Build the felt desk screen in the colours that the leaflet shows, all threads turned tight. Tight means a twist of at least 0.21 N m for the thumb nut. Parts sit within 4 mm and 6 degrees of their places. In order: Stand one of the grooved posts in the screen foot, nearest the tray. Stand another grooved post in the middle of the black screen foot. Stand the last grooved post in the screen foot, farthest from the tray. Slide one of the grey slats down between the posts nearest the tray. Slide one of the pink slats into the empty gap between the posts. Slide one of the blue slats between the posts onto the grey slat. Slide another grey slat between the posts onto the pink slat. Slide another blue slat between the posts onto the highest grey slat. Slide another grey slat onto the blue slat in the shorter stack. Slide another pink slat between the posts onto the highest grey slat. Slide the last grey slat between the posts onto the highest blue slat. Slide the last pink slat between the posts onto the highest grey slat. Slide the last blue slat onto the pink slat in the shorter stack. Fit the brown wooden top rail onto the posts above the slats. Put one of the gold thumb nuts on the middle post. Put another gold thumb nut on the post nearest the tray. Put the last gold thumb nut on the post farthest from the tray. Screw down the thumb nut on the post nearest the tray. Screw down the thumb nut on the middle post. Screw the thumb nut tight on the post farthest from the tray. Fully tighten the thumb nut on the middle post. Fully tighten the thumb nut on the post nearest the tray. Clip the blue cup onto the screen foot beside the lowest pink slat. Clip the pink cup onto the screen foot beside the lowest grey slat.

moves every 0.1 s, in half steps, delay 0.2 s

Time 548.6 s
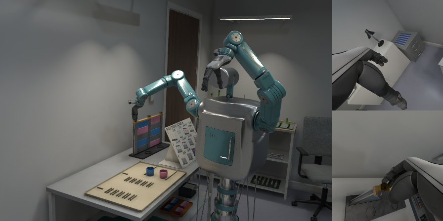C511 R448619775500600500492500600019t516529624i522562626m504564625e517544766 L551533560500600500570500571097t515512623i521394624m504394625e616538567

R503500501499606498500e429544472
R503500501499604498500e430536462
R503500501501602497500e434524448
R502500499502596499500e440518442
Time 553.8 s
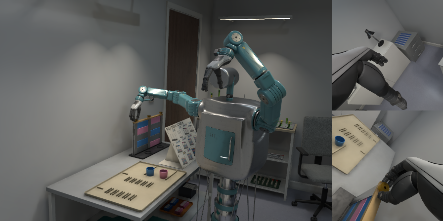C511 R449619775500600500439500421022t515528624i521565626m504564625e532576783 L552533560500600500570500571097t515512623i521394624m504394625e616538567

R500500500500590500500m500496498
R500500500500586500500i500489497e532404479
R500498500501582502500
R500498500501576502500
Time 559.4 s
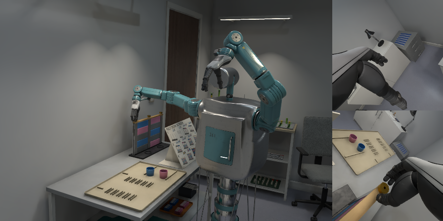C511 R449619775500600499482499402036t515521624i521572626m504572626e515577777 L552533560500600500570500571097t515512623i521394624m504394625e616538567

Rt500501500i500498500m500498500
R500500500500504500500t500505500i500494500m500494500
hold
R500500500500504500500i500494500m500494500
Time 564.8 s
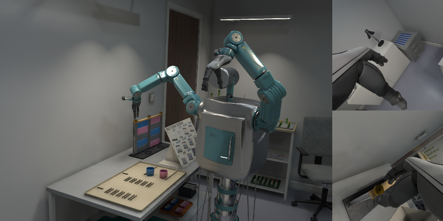C511 R449611775500600500504500600043t515518624i521576625m504575625e515533755 L552533560500600500570500571097t515512623i521394624m504394625e616538567

hold
hold
hold
B497499500
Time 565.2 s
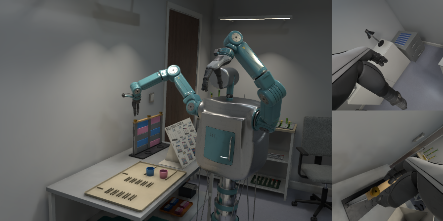C511 R449608775500600500504500600043t515518624i521576625m504575625e515533755 L552533560500600500570500571097t515512623i521394624m504394625e616538567

B489497500
B478493499
B466489499
B456486499
B448485499
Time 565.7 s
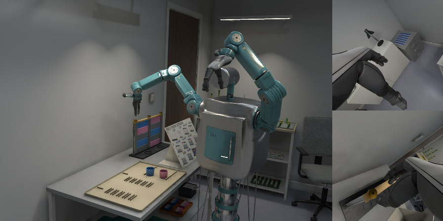C511 R453608783500600500505500600043t515518624i521576625m504575625e520533763 L555533568500600501570499571097t515512623i521394624m504394625e620538576

B443483498
B441482498
B441482499
B442482499
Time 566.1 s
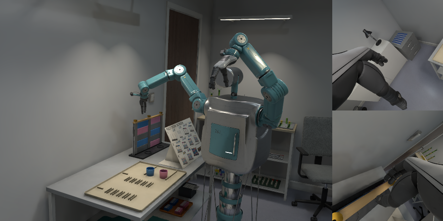C511 R464608803500600500505500600043t515518624i521576625m504575625e532533787 L566533588500600500571500571097t515512623i521394624m504394625e632538598

B447483498
B454486498
B462489499
B472492500
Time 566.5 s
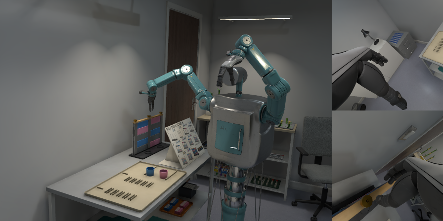C511 R478608830500600500506500600043t515518624i521576625m504575625e544533809 L578533614500600500571500570097t515512623i521394624m504394625e643538620

B484495500
hold
hold
hold
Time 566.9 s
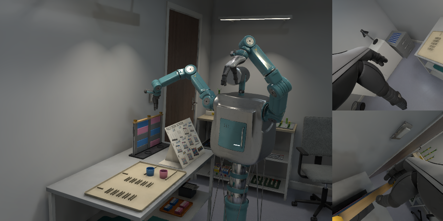C511 R482608838500600500506500600043t515518624i521576625m504575625e548533817 L583533622500600500571500570097t515512623i521394624m504394625e647538628

hold
hold
hold
hold
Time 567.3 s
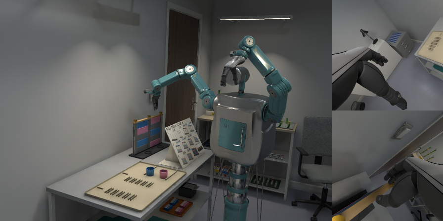C511 R482608837500600500506500600043t515518624i521576625m504575625e548533816 L582533621500600500571500570097t515512623i521394624m504394625e647538627

hold
hold
R492498498500490500500
R479494496500476500500
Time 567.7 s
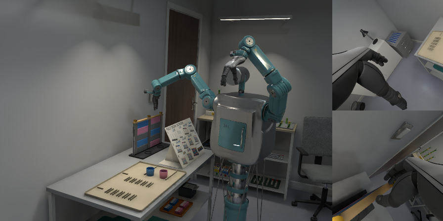C511 R482608837500600500506500600043t515518624i521576625m504575625e548533816 L582533621500600500571500570097t515512623i521394624m504394625e647538627

R463488492500458500500
R452482489500442500500
R444480484500426500500
R444478479500418500500
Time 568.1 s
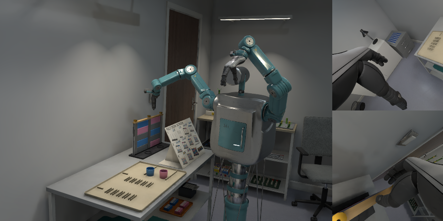C511 R474606835501600500477500597043t515518624i521576625m504575625e549534818 L582533621500600500571500570097t515512623i521394624m504394625e647538627

R452478477498416501500
R462478474498416501500
R475480469500416500500
R486480464501414502500
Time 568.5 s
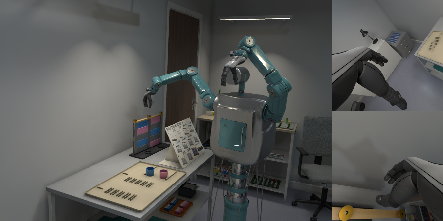C511 R465601831501600500431501572043t515518624i521576625m504575625e554539826 L582533621500600500571500570097t515512623i521394624m504394625e647538627

R498480462498414501500
R510482457500416500500
R519484454500416500500
R525486451500414500500
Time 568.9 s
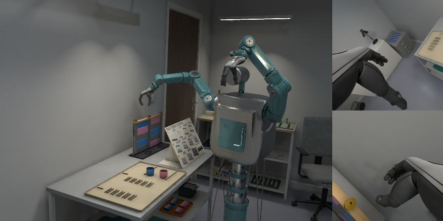C511 R463597822500600500401500511043t515518624i521576625m504575625e559548834 L582533621500600500571500570097t515512623i521394624m504394625e647538627

R526488457500414500500
R523496464500414500500
R519506473500414500500
R516516484502414499500
